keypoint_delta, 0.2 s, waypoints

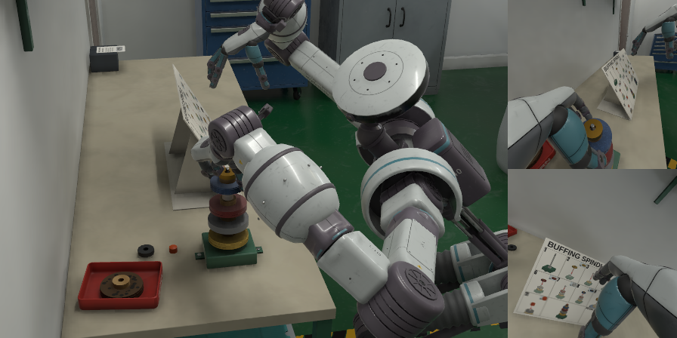R -39 674 1765, 0 100 0, -100 0 9, 119, tips 21 -14 152, 30 130 154, 6 130 154. L -62 751 1358, 25 91 34, 81 0 -58, 49, tips 22 -10 153, 22 -103 155, 9 -55 79. Camera 961, 0 47 88, 100 0 0

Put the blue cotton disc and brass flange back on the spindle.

R500500500t500500500i500500500m500500500 L500515500488500509512500491t502485499i501514499m500501501
